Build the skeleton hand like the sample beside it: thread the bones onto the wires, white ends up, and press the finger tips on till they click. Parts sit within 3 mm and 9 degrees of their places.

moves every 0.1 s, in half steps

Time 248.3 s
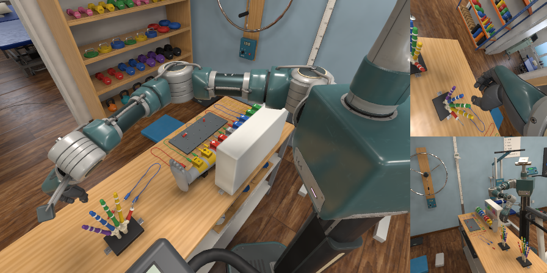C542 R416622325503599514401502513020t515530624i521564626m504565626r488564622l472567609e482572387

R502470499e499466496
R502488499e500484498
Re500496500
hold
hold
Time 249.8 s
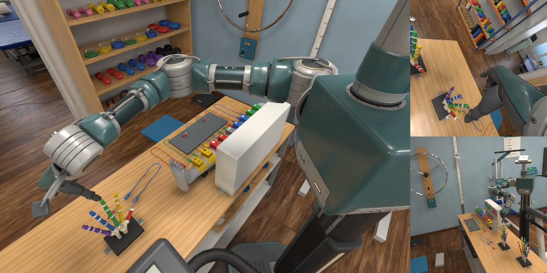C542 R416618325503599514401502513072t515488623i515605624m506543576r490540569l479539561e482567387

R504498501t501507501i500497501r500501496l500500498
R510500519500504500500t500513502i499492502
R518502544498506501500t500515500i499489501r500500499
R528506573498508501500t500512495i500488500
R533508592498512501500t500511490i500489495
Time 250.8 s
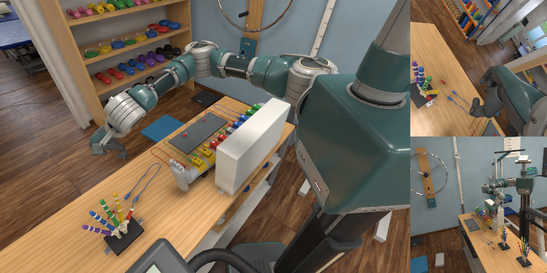C542 R430622364503600509404500529021t517522606i517573608m506543575r490540566l478539560e498568418

R538512600498514501500t500502500i501495500e567504570
R538516600498512501500i501495500e572500567
R538520598498512501500
R540524598498512500500t500502500i500498500
R539528596498512501500t501504500
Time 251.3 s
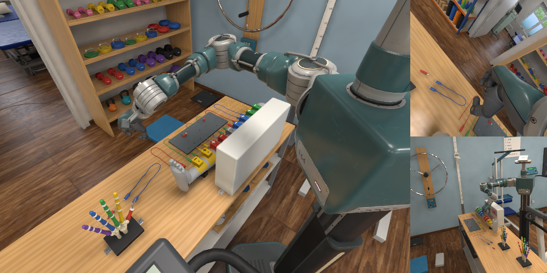C542 R439627391502600506408500540016t517524607i518567608m506543575r490540566l478539560e517569435

R539532594498512501500t500502499i500497499m500500499
R540538592498512501500t501502500i500499500
R540542590498512501500i500498500
R540546588498512501500t500503499i500497499m500500498r500500498l501500498
R540548588498512501500t500501500i500501500m500500501r501500500l501500500
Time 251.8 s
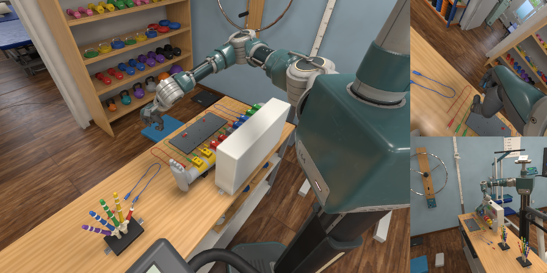C542 R449639415502600503413500550011t517528606i518564607m506543573r490540565l479539559e536568445

R541550586498512501500r500500501
R541552584498512501500r500500501l500500501
R539552584498510501500
R539552584498510501500
R536548579500510502500
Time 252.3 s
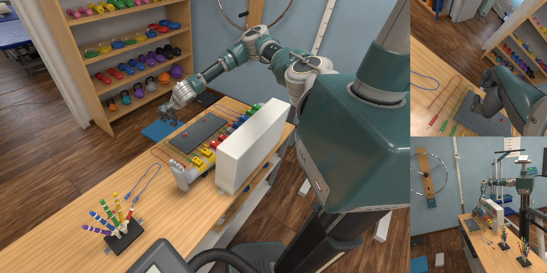C542 R460653439501600500419500559012t517528606i518567608m506543575r490540566l479539560e548566448

R531536561500508502500
R522524538500506502500
R510510519
hold
hold
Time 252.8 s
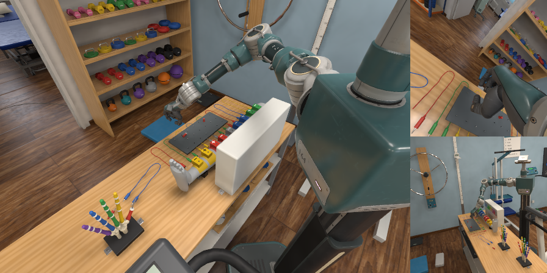C542 R463657446500600500421500561012t517528606i518567608m506543575r490540566l479539560e551566449

R503498497
hold
R502504500498500501500
R496514507495500503500
R494530515493500504500
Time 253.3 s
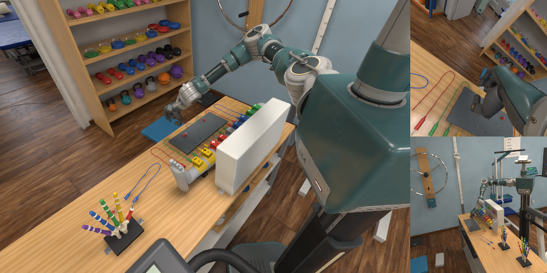C542 R462660447498600498421500561012t517528606i518567608m506543575r490540566l479539560e551566449

R492544525490498506500
R496556534490496508500
R498564541487496509500
R506568545485496511500
R513568546485496513500
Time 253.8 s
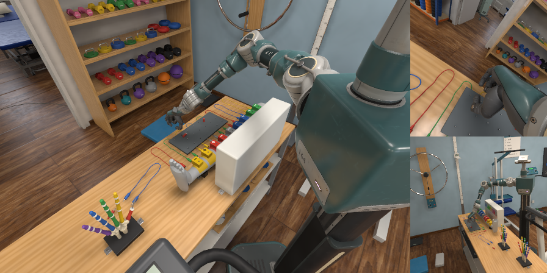C542 R461676458491599485419502559012t517528606i518567608m506543575r490540566l479539560e546571447

R524564547485496513500
R530556544487494513500
R536548540487492511500
R539540534490494508500
R533526526492494508500
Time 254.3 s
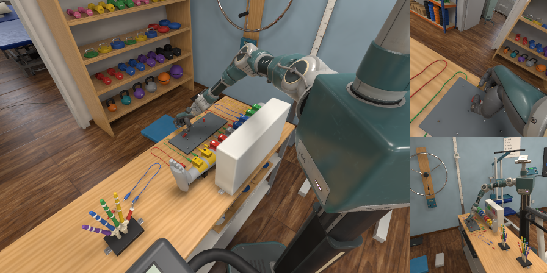C542 R468689469484595473416501554012t517528606i518567608m506543575r490540566l479539560e544581445

R529520517494496507500
R522510510495498503500
R512504501498498501500
hold
R503498497
hold
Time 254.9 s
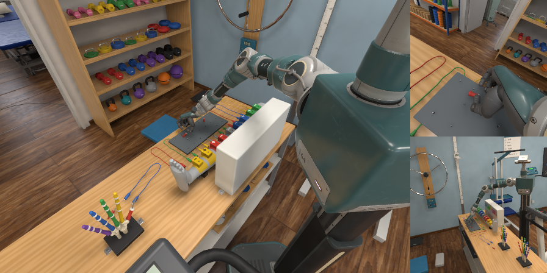C542 R472692471482594470414500552012t517528606i518567608m506543575r490540566l479539560e545584444

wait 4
R503496495
hold
hold
R503500497
R503510497
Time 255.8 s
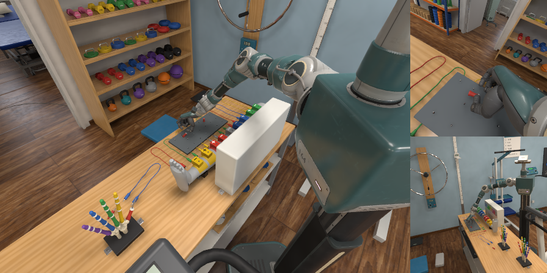C542 R472692471482594470414500552012t517528606i518567608m506543575r490540566l479539560e545584444

R505520497
R503526497
R503526497502500500500
R503524495
R503520495
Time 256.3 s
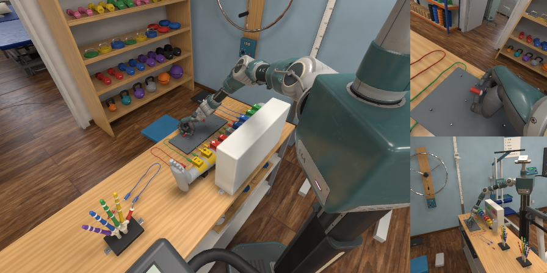C542 R472698470482594470414500551012t517528606i518567608m506543575r490540566l479539560e543591442

R503510497
hold
hold
hold
R502500499
R502502499
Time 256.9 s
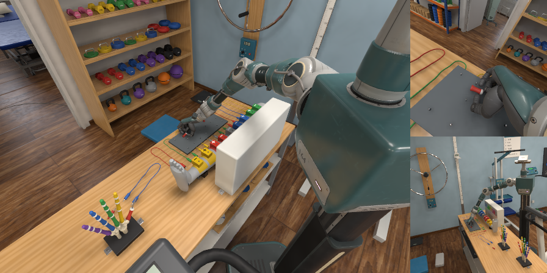C542 R472700471482594470414500552012t517528606i518567608m506543575r490540566l479539560e542593441

R503506497
R503508497
R503506497
R503496497
hold
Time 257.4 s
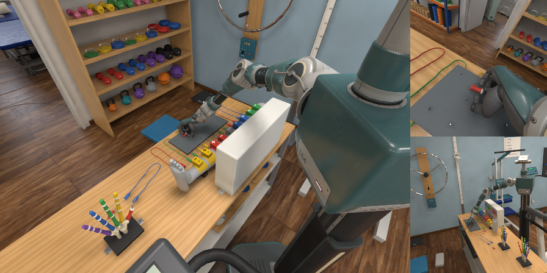C542 R472701471482594470414500552012t518528606i518567608m506543575r490540566l479539560e542594440

hold
hold
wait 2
Rt500505500i500496500
R503498497i500495500
Ri500495500
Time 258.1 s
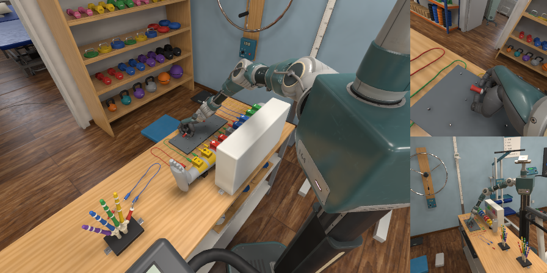C542 R472701471482594470414500552008t518531606i518564608m506543575r490540566l479539560e542593440

Ri501495500
Rt500501500i501495500
Rt500501500i501495500
Rt500503500i500495500
Rt500500499i500499499
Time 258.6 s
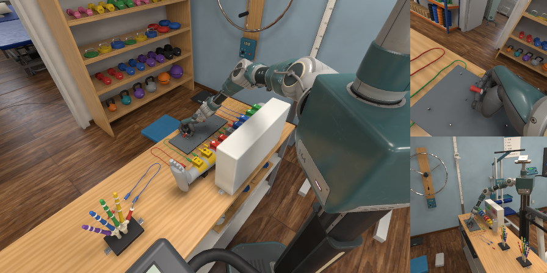C542 R472701471482594470414500552003t518533607i519559608m506543574r490540566l479539560e542593440

Rt500502498i500497498m500500498r500500498l500500498
R503500497m500500497r500500497
Rt500504498i500496498m500500497r500500497l501500497
R503500497t500503499i501496498m500500497r500500497
Rm500500497r500500497l501501498
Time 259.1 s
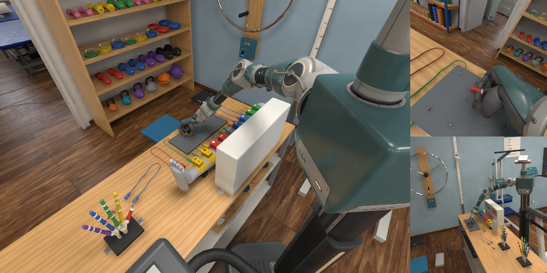C542 R472701471482594470414500552002t518534605i518558607m506543571r490540563l479539557e542594440

Rm500500497r500500497l500500498
Rm500500497r500500497l500500498
hold
Rm500500497r500501498l500501498
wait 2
R503490495m500501499r499501499l500501499
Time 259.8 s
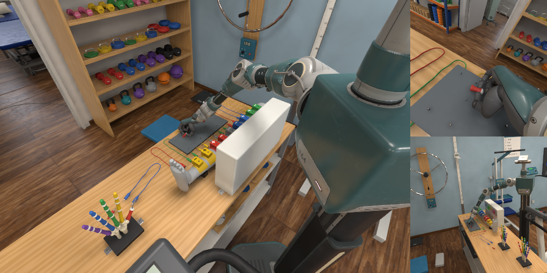C542 R472701471482594470414500552001t518534606i519558607m506543565r491541558l479540553e542594440

R503478495
R502460499
R502448499
R502448499500500500500
R503458497
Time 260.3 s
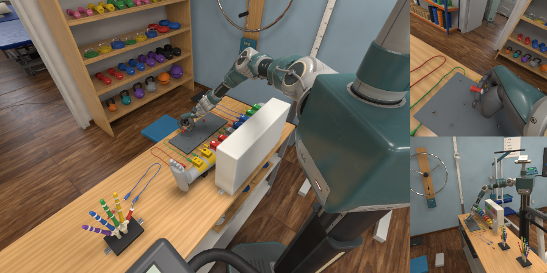C542 R472691471482594471414500552002t518534606i519558608m506544565r490541558l478541552e545584444

R503474497
hold
hold
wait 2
R501498494
R498498489502500500500
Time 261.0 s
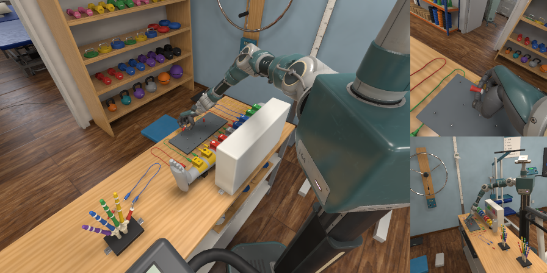C542 R472689470482594470414500552002t518534606i519558608m506544565r490541558l478541552e546582445

R494496484504498501500
R494496482504498501500
R493494480504498501500
R493494480506498501500
R493494480506498501500
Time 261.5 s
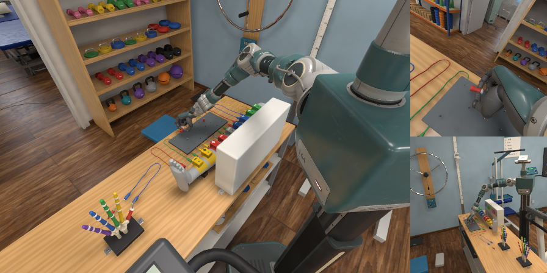C542 R469688466482595474413497550002t518534606i519558608m506544565r490541558l478541552e547581446

R494494482506500501500
R492494482504500501500
R495494480504498501500
R495492480504498501500
R495492478504498501500
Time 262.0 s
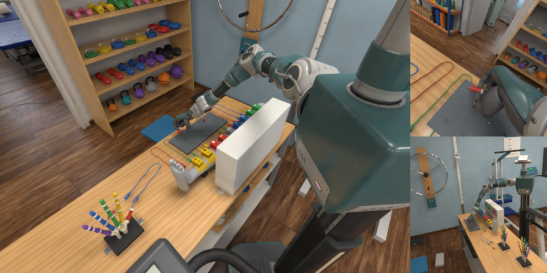C542 R466687463482596477413495549002t518534606i519558608m506544565r490541558l478541552e550582446

R494490476506498501500
R494490476506498501500e519514498
R494488476506498501500e508506500
R488484474507498504500e496496501
R490484475508498502500e491492502
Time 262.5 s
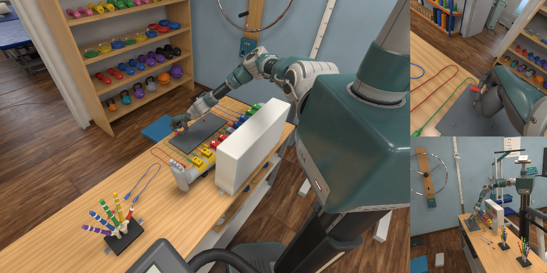C542 R463685457481597482412492547002t518534606i519558608m506544565r490541558l478541552e553584446

R487482476508498502500e489488502
R488482474508498502500e483484502
R488480474507496504500e483480502
R487478476505496503500e483480502
R488480474506498501500e485482501
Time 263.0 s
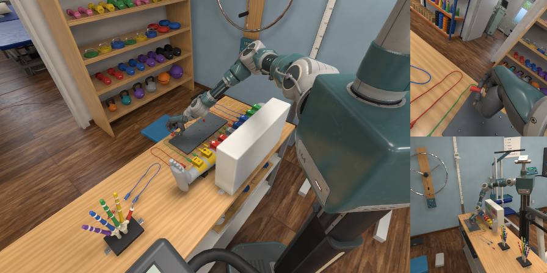C542 R459680451480597487411487544002t518534606i519558608m506544565r490541558l478541552e549579447

R488476474508498502500e485484501
R486472472510498502500e487482501
R485468470512498503500e487484501
R482462463512496503500e494486501
R481454460512496503500e496484501
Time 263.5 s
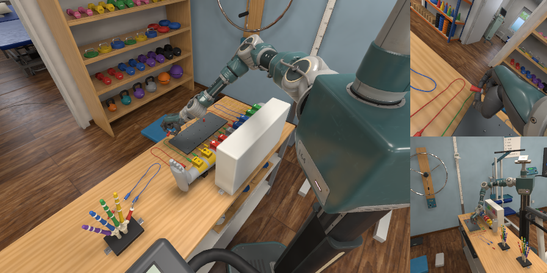C542 R455673444478597496411481541002t518534606i519558608m506544565r490541558l478541552e547574447

R481448458514496503500e493480502
R482440456516498504500e498484501
R484434457516498504500e501484502
R488432458516498504500e500484502
R487432460513498505500e501486502
